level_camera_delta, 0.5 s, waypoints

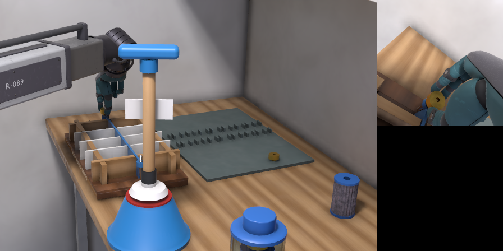R -212 591 1603, -1 100 -1, -33 1 95, 20, tips 14 30 121, 24 64 123, 6 64 123, -8 30 75, -17 31 66. Base. Camera 683, 1 37 93, 100 -2 0

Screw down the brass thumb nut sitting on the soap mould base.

R500499501501628499485t504518494i497491497m500491496r500498493l502499493 B500500500
